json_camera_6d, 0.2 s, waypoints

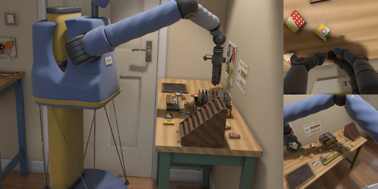R 452 -79 2177, -3 96 29, 28 -27 92, 14, tips 0 -19 176, 15 17 178, -15 17 177. Base. Camera 1414, 3 -96 -28
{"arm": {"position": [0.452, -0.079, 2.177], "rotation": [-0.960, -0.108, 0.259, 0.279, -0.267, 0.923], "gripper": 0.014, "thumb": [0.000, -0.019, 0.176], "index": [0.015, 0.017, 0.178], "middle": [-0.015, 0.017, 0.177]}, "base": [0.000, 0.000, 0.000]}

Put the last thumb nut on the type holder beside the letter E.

{"arm": {"position": [0.431, -0.091, 2.162], "rotation": [-0.998, -0.026, -0.049, -0.040, -0.283, 0.958], "gripper": 0.000, "thumb": [0.000, -0.009, 0.172], "index": [0.015, 0.008, 0.174], "middle": [-0.015, 0.010, 0.174]}, "base": [0.000, 0.000, 0.000]}
